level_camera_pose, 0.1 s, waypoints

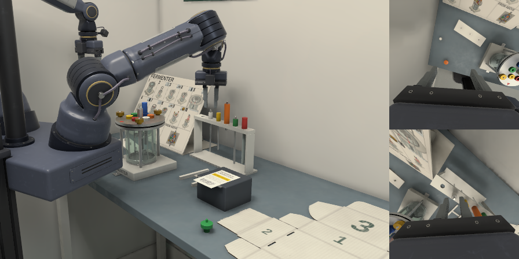R 60 318 1458, 0 100 0, 99 0 -15, 25. L -398 218 1569, 0 100 0, 80 0 -60, 82. Base. Camera 1290, 0 27 96, 100 0 0
R515580615500600500599500485025 L400555642500600500580500440082 B500500500

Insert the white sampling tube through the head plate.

R515587615500600500599500485025 L400554642
